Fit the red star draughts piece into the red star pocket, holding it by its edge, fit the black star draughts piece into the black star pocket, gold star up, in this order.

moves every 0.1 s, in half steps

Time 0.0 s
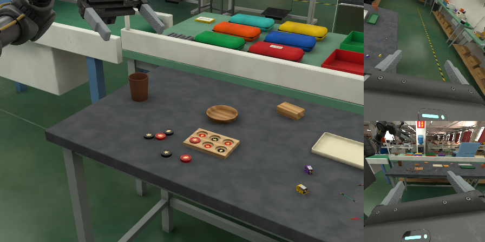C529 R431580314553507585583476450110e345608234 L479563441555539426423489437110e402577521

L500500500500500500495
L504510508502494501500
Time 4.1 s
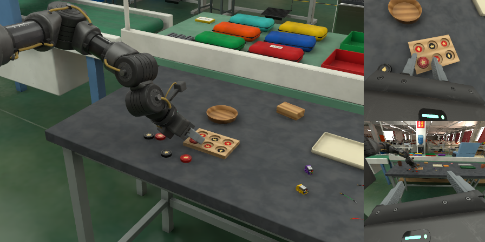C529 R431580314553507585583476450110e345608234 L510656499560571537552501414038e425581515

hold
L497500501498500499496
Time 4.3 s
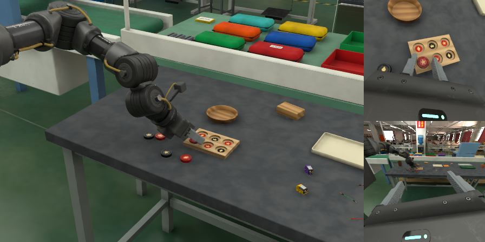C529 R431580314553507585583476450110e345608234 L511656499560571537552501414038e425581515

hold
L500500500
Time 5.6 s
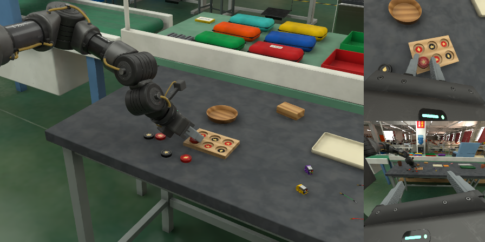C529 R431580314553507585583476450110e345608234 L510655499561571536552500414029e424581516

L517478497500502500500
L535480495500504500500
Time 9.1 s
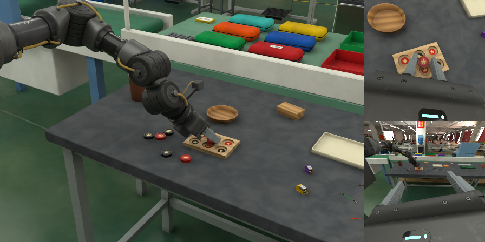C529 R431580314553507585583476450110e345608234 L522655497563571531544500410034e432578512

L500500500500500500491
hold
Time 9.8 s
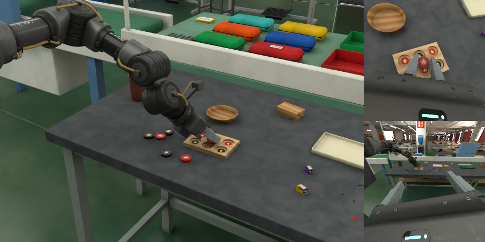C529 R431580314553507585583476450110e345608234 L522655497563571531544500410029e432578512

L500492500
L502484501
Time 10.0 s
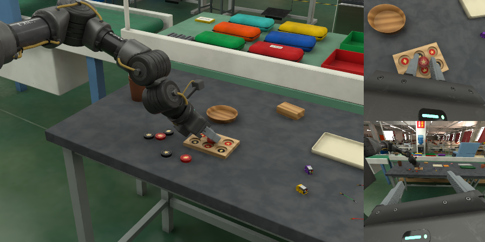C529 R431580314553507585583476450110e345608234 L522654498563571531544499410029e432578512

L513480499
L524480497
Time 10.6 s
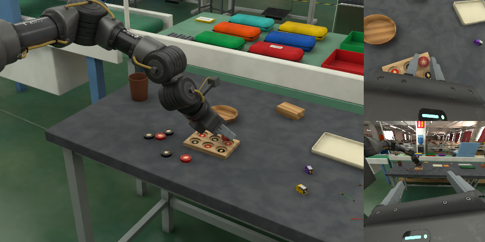C529 R432580314553507585583476450110e345608234 L532653497563571531544500410029e440576508

L506506499
hold
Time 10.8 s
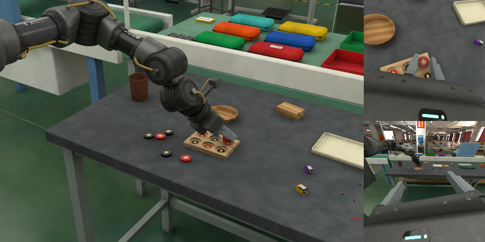C529 R431580314553507585583476450110e345608234 L533653496563571531544500410029e441576507

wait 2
L499500502
hold
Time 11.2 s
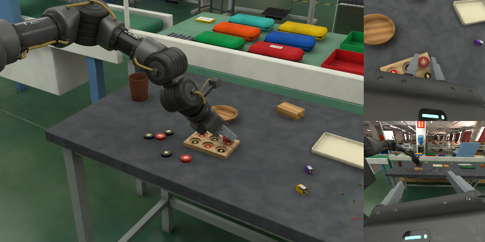C529 R431580314553507585583476450110e345608234 L533653496563571531544500410029e441576508

hold
hold
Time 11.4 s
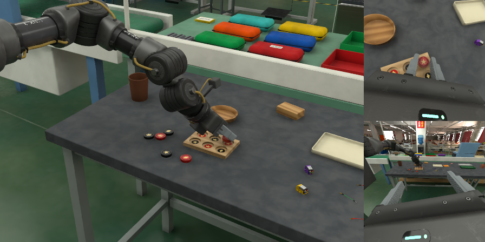C529 R431580314553507585583476450110e345608234 L533653497563571531544500410029e441576508

L502504501
L503510502
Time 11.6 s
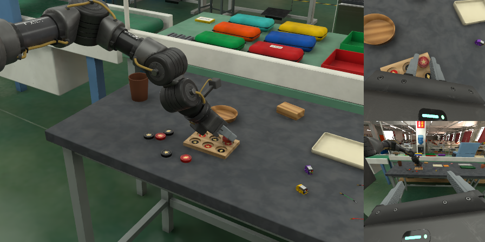C529 R431580314553507585583476450110e345608234 L533653497563571531544500410029e441576507

L502510501
L500508500
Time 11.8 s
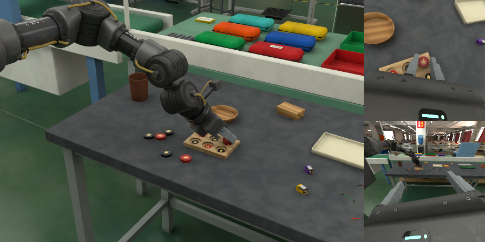C529 R431580314553507585583476450110e345608234 L533655497563571531544500410029e442576507

L500508500
L500506500
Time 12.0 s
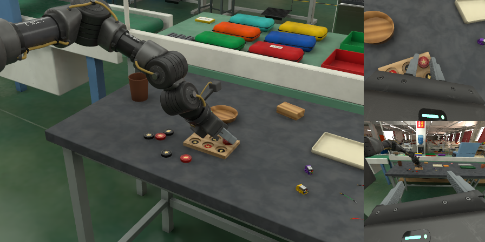C529 R431580314553507585583476450110e345608234 L533656497563571531544500410029e442576507

L501504498
L500504500
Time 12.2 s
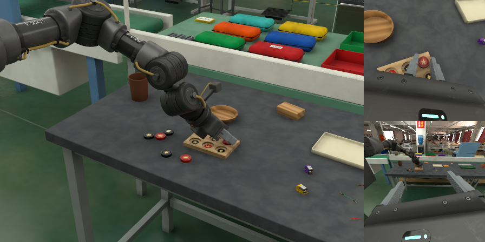C529 R431580314553507585583476450110e345608234 L533656497563571531544500410029e442576507

hold
hold
hold
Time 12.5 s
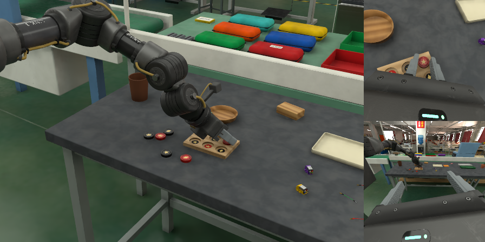C529 R431580314553507585583476450110e345608234 L533656497563571531544500410029e442576507

L498500499500500500510
L500500500500500500509
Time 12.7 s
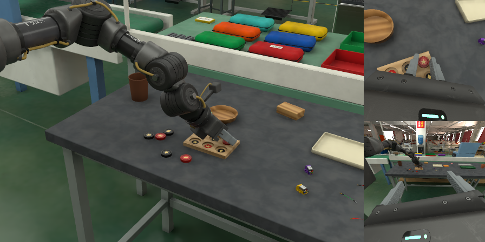C529 R431580314553507585583476450110e345608234 L533657497563571531544500410034e442576507

L500500500
hold
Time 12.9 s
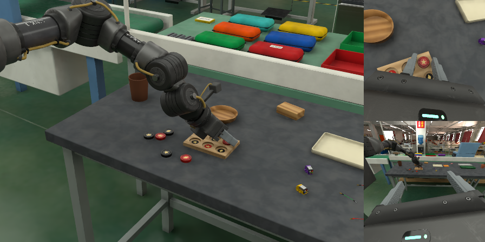C529 R431580314553507585583476450110e345608234 L533657497563571531544500410038e442576507

hold
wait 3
L500492500
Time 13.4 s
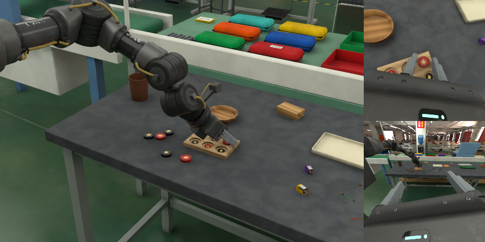C529 R431580314553507585583476450110e345608234 L533657497563571531544500410038e442576507

L498484499
L489476498
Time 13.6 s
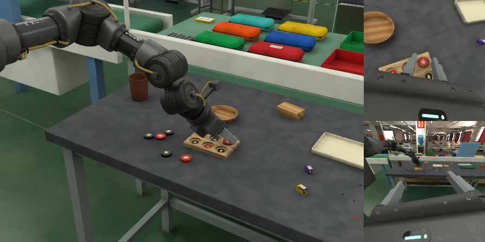C529 R431580314553507585583476450110e345608234 L533655497563571531544500410038e442576507

L479472495
L459472489500498500500
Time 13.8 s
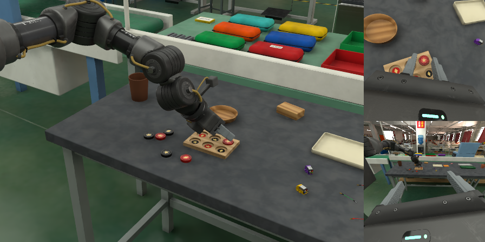C529 R431580314553507585583476450110e345608234 L531652496563571531544500410038e439576509

L439476482499496502503
L424484479499496502500
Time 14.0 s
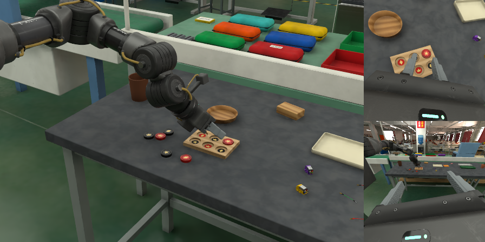C529 R431580314553507585583476450110e345608234 L522649494562572532546500411038e435576511

L418490478499496502500
L414496477499494502500
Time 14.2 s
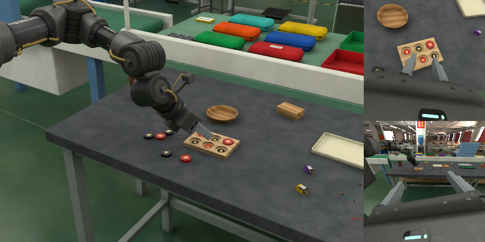C529 R431580314553507585583476450110e345608234 L513648492562572533547500412041e431577513

L415502478499494502500e473508511
L417506477
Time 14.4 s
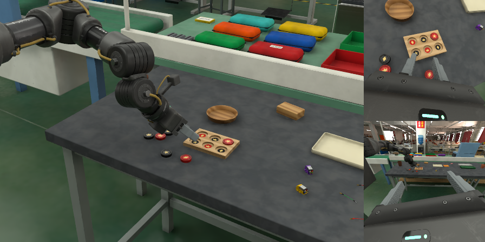C529 R431580314553507585583476450110e345608234 L504648489561572533549500413041e427577515

L418510478498496503500
L432514482
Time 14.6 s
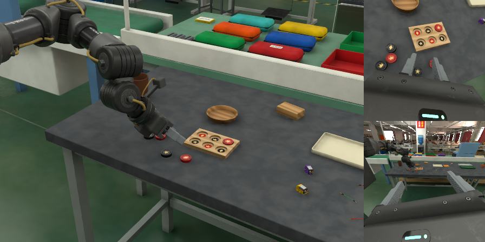C529 R431580314553507585583476450110e345608234 L495649487560573533550499413041e425577515

L450516488501496503500e515484496
L470516491
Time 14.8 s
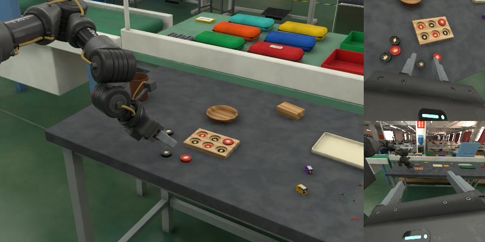C529 R431580314553507585583476450110e345608234 L491651486559573534550500414041e426576515

L485514494
hold
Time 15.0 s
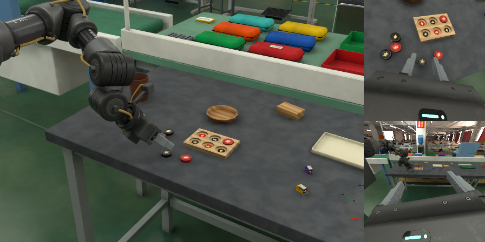C529 R431580314553507585583476450110e345608234 L490652485559573535551500414041e427575515

hold
L499500502
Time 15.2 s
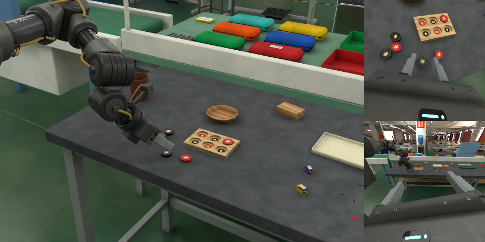C529 R431580314553507585583476450110e345608234 L489652485559573535551500414041e428575515

hold
hold
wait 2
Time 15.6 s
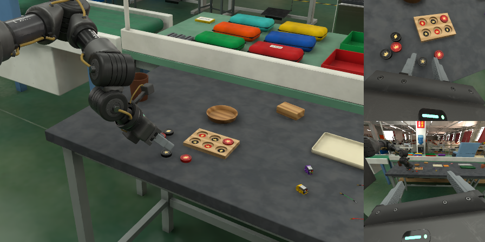C529 R431580314553507585583476450110e345608234 L489652485559573535551500414041e427575515

L505514503500500500497
L510526507
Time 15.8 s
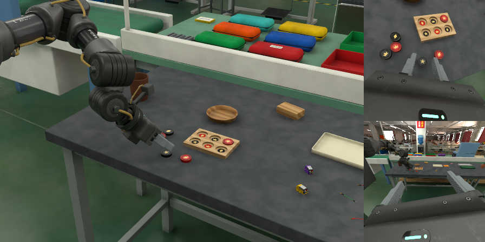C529 R431580314553507585583476450110e345608234 L490653486559573535551500414041e427576515

L507526505
L502518501
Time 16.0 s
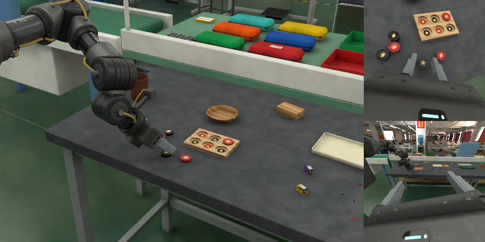C529 R431580314553507585583476450110e345608234 L491656486558573535551500414038e427576515

L498512499
L498506499
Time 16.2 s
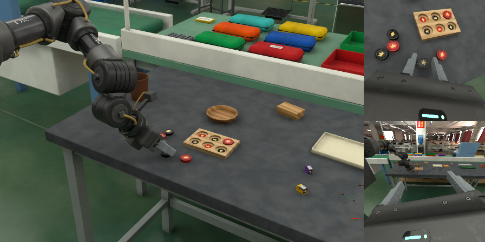C529 R431580314553507585583476450110e345608234 L491658486559573535551500414038e427576515

hold
hold
L500500500500500500496
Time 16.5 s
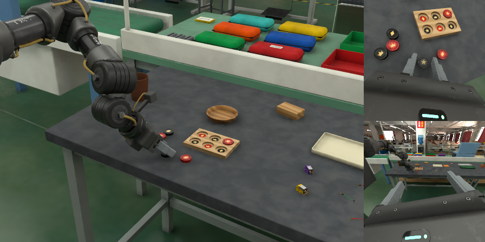C529 R431580314553507585583476450110e345608234 L491658486559573535551500414038e427576515

hold
L500500500500500500487
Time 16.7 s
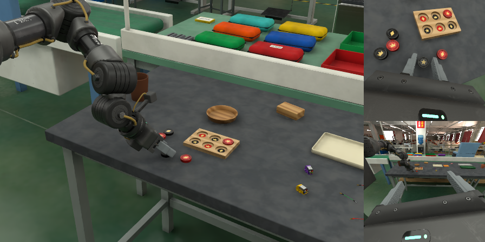C529 R431580314553507585583476450110e345608234 L491658486559573535551500414034e427576515

hold
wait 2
L500500500500500500494
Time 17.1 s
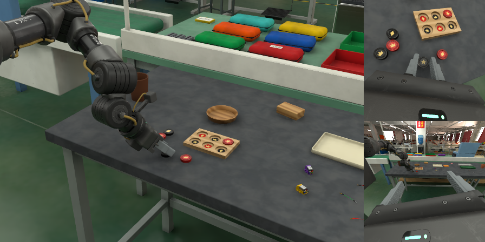C529 R431580314553507585583476450110e345608234 L491658486559573535551500414029e427576515

hold
hold
L501488498
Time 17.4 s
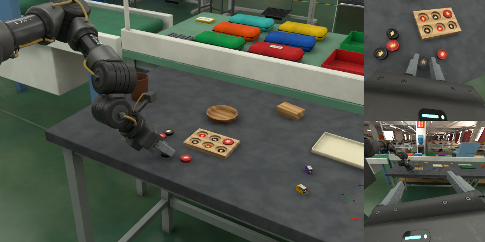C529 R431580314553507585583476450110e345608234 L491658486559573535551500414029e427576515

L500478500
L504474505
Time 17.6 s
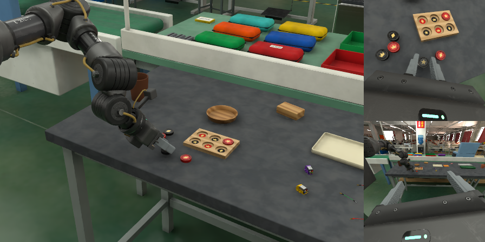C529 R431580314553507585583476450110e345608234 L491656486559573535551500414029e427576515

L512476511
L530478520
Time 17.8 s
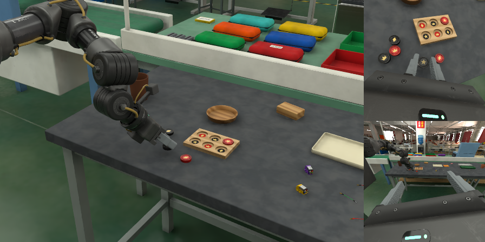C529 R431580314553507585583476450110e345608234 L493652488559573535551500414029e426575515

L546482529500498500500
L557490537e493508503
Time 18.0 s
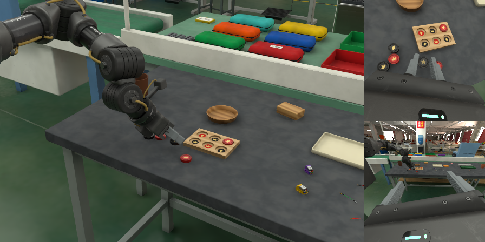C529 R431580314553507585583476450110e345608234 L497651490558573535551500414029e425575515

L561498542e494510501
L553504539
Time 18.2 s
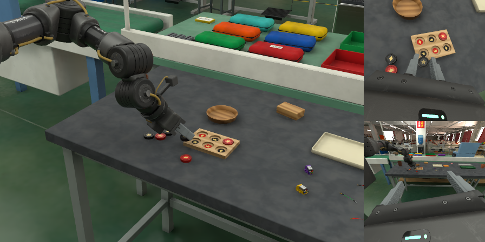C529 R431580314553507585583476450110e345608234 L505651496558574535552500414029e425576516

L540508527
L523510516
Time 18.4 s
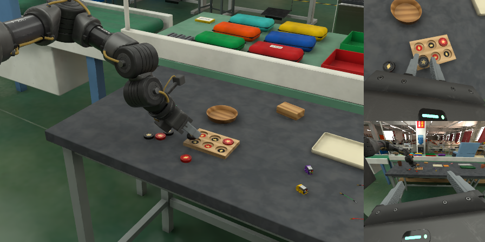C529 R431580314553507585583476450110e345608234 L509652498558573535552500414029e426576515

L510510507
L503504502
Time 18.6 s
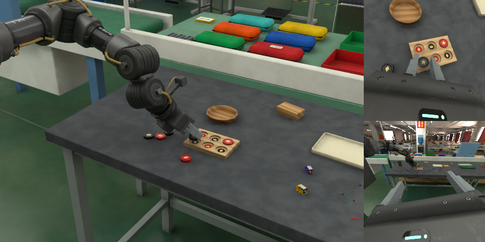C529 R431580314553507585583476450110e345608234 L510653499558573535552500414029e426576515

hold
hold
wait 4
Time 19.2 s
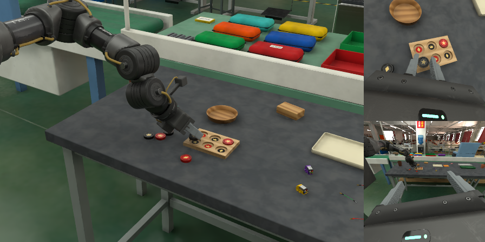C529 R431580314553507585583476450110e345608234 L510653499558573535552500414029e426576515

L502506501
L503510502
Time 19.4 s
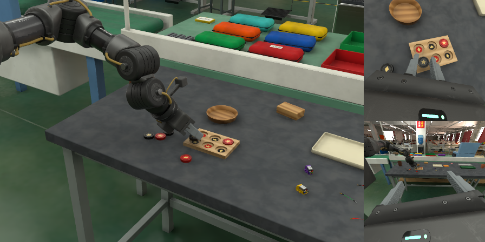C529 R431580314553507585583476450110e345608234 L510654499558573535552500414029e426576515

L504510501
L502510501
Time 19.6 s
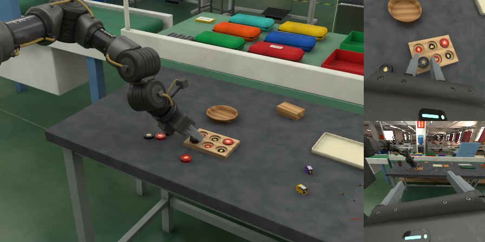C529 R431580314553507585583476450110e345608234 L511655499558573535552500414029e427576515

L500508500
L498506499
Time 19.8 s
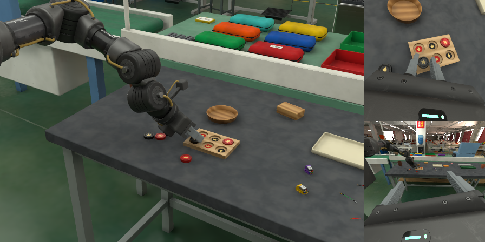C529 R431580314553507585583476450110e345608234 L511656499558573535552500414029e427576515

L498504499
L500504500
